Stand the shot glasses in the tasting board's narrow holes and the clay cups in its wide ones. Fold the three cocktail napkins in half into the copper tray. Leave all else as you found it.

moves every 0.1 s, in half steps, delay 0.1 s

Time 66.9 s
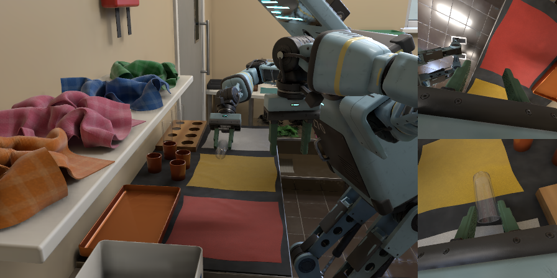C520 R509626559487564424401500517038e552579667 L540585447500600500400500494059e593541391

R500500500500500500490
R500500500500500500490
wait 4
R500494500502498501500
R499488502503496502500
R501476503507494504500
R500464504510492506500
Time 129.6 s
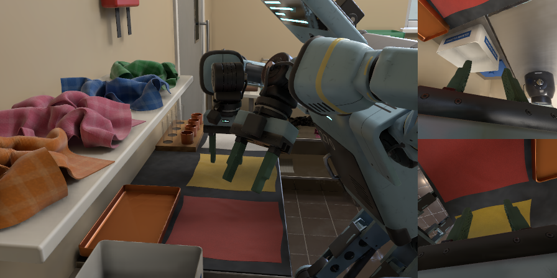C520 R507603475500600500402500519058e506554551 L510583403460582459571500430056e576530363

L499500502500502500500
R501502498 L499502502499506497500
L499504502498514496500
R501504498 L498504503496520495500
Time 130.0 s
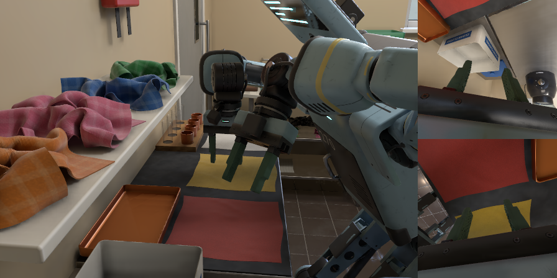C520 R507604474500600499402500519058e506555551 L510583403459582460570499428056e576530362

R501506498 L496506507495526492500
R502508497 L495508508497530491500
R500508496 L495510508495532490500
R500508496 L496510509495534490500
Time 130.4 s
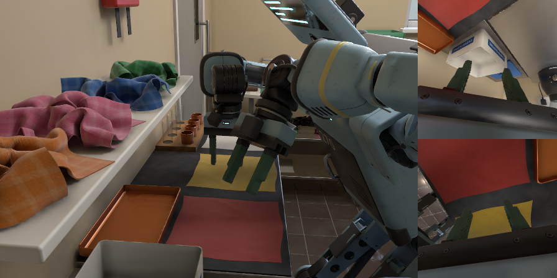C520 R507605474500600499402500519058e506555550 L509585405457583465555494417056e577532361

R501508498 L496508509495534490500
R501506498500498500500 L496508509495534490500
R502506497 L496508509495534490500
R500508496 L495508508497534491500e501520491
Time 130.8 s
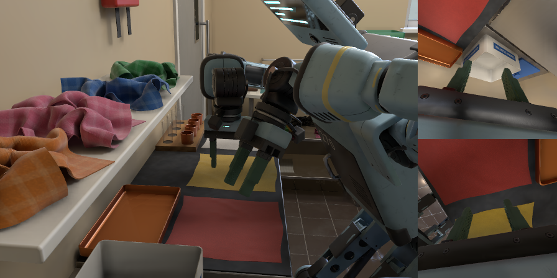C520 R507606473500600500402500518058e506556550 L508587407455585473531486406056e578534359

R500508496 L495508508497532491500
R500508496 L497510508495532490500
R502508497 L497508508494534491500
R502508497 L496508509495534490500
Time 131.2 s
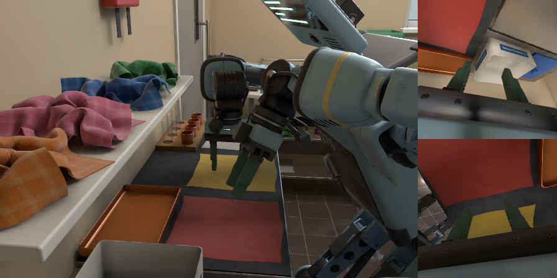C520 R508608472500600500402500518058e506557549 L507588409456588481504481402056e578537358

R502506497 L497510508495532490500
R502506497 L497510508495534490500
R502508497 L497508508497534491500
R502508497500498500500 L497508508497532491500
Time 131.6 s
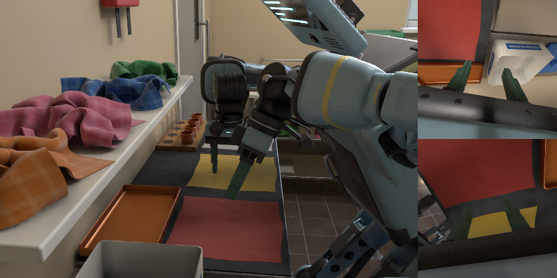C520 R508610471500600500402500518058e506558548 L506590411459591489477478405056e578539357

R500508496 L497510508495534490500
R499506497 L497510508495534490500
R501506498 L497512508494532491500
R502508497 L499514509494534491500e487508501
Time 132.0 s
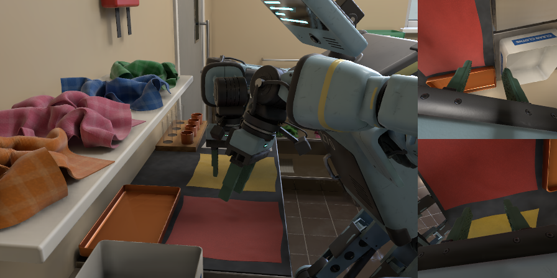C520 R508611471500600500401500517058e505559547 L506592412465593496452478415056e577539357

R500508496 L496516509495534490500
R500508496 L497520508495532490500
R502508497 L496522509495534490500
R502508497 L498526511495534490500
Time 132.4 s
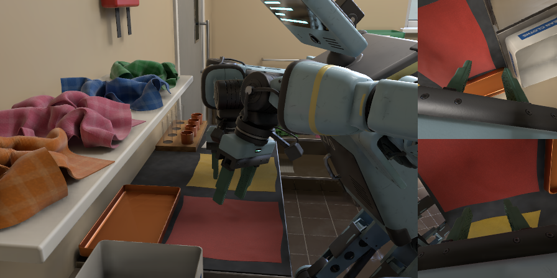C520 R509613470500600500401500517058e505560546 L505595414470595500433479429056e574540358

R502508497500498500500 L496528509495532490500
R502508497 L496530509497532491500
R502506497 L496530509497534491500
R500506496 L497530508495534490500
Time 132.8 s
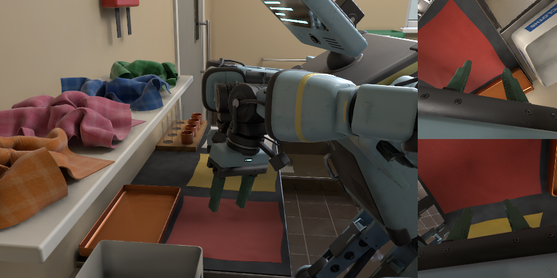C520 R509615469500600500401500516058e505561546 L504602417479598503414483452056e569540360

R500508496 L497530508494534491500
R501508498 L497530508494534491500
R501506498 L496530509495532490500e472508510
R502506497 L496530509495532490500e468512513
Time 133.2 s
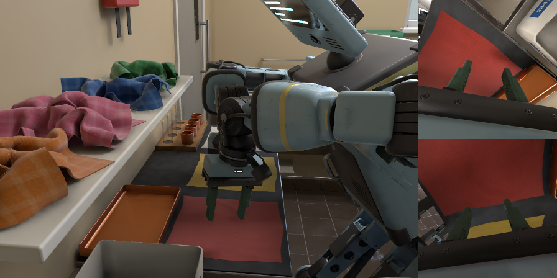C520 R509616468500600500401500516058e505561545 L504609418487599503403488478056e564541362

R500508496 L497530508495534490500
R500508496 L497528508497532491500
R501506498 L497524505495528492500
R501504498500498500500 L498518503496522495500
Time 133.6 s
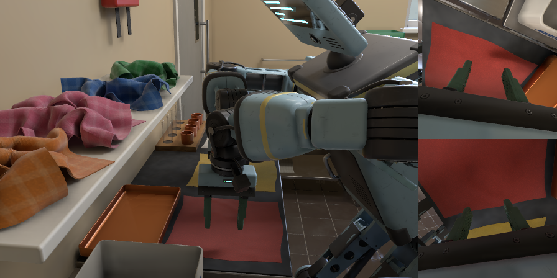C520 R510618468500600500401500516058e505562544 L503616420496600502400496503056e557543365

R501504498 L500512504498514496500
L499508502499508497500
hold
hold
